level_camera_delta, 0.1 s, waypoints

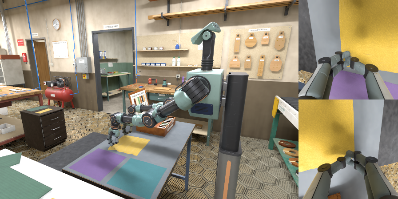R -204 630 1318, -28 96 5, -87 -28 41, 0, tips 0 -2 143, 12 3 145, -12 2 145. L -282 631 1137, -20 97 16, 87 25 -42, 0, tips 0 1 143, 12 -3 145, -12 0 144. Base. Camera 1458, 0 24 97, 100 0 0

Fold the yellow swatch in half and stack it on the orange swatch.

R510492495501500502531t500476502i500523501m500524502 L510491495499499500531t500526502i500476501m500477502 B499500500
